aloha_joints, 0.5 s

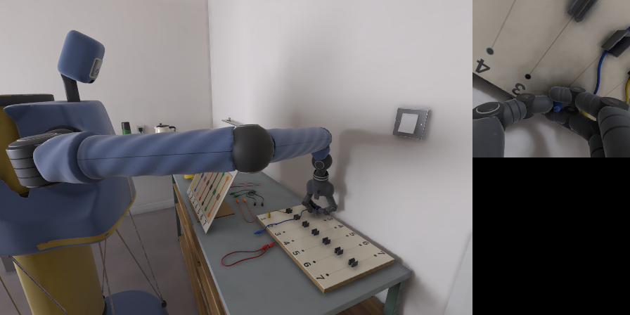R joints 96 19 -102 65 -71 10 -1, 1001 -61 34, 13 16 -98, -76 65 0, 0, tips 0 -10 158, 15 6 159, -15 2 159. Torso joints 562. Base. Camera 519 -889 566, 13 95 -29, 99 -14 -1
[1.672, 0.324, -1.785, 1.133, -1.235, 0.171, -0.021, 0.00, 0.000, -0.010, 0.158, 0.015, 0.006, 0.159, -0.015, 0.002, 0.159, 0.562, 0.000, 0.000, 0.000]

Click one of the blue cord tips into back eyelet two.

[1.680, 0.312, -1.791, 1.120, -1.255, 0.176, -0.024, 0.00, 0.000, -0.009, 0.158, 0.015, 0.006, 0.159, -0.015, 0.001, 0.159, 0.562, 0.000, 0.000, 0.000]
